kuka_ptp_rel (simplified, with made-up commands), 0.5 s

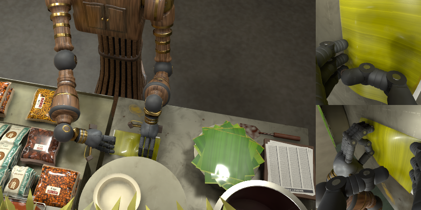R joints 57 -17 36 54 -90 102, 667 158 1028, -17 87 -45, -3 -47 -88, 37, tips 0 17 124, 23 69 149, 0 72 147, -23 74 147. L joints 19 9 106 9 -90 2, 645 281 950, 57 0 -82, -82 1 -57, 0, tips 0 -21 109, 23 -38 147, 0 -38 147, -23 -38 147. Torso joints 783. Camera 1224 320 2410, -49 -1 -87, -15 99 7

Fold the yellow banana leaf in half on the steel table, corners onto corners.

R: PTP_REL {A1 0.45, A2 0.12, A3 -0.92, A4 0.22, A5 0.25, A6 -0.35}
R: GRIP(39.3)
L: PTP_REL {A1 -0.12, A2 -0.51, A3 -0.44, A4 -0.51, A5 0.47, A6 -0.22}
L: SET_thumb({thumb_x 0.0, thumb_y -0.5, thumb_z 2.0})
